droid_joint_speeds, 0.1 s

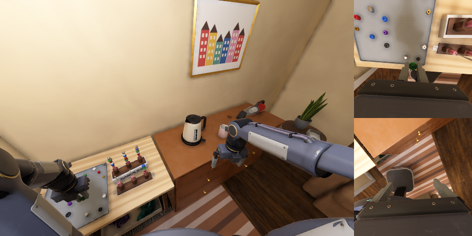R joints 7 4 11 112 -23 67 14, 364 -253 1063, 0 -1 -100, 0 -100 1, 110. L joints -16 15 -60 118 -2 40 -16, 304 422 943, 1 0 -100, 41 -91 0, 20. Torso joints 533. Base. Camera 59 -4 1568, 80 -4 -60, -5 -100 0

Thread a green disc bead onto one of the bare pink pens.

[0.00, 0.00, 0.00, 0.00, 0.00, 0.00, 0.00, 0.00, -0.70, -0.01, 0.01, -0.12, -0.16, 0.35, 0.78, 1.00, 0.000, 0.000, 0.000, 0.00]
